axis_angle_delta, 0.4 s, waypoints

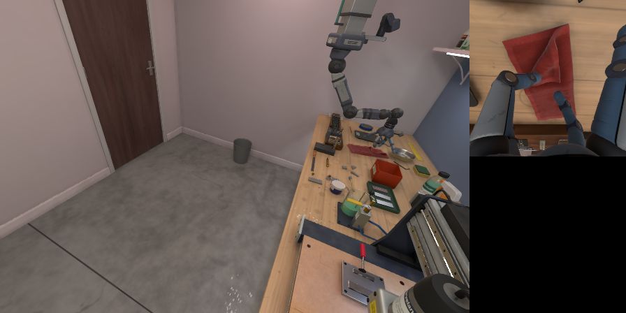R 406 -204 871, 0 0 -100, -92 -39 0, 36, tips 0 -26 146, 115 0 129, 0 26 146, -115 0 129. Base. Camera -706 -1451 1503, 5 83 -56, 100 1 10

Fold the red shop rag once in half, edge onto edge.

position: -2.3 -1.9 -1.7; gripper: 3.6; thumb: 0.0 0.0 0.0; index: 0.0 0.0 0.0; middle: 0.0 0.0 0.0; ring: 0.0 0.0 0.0
base: 0.0 0.0 0.0
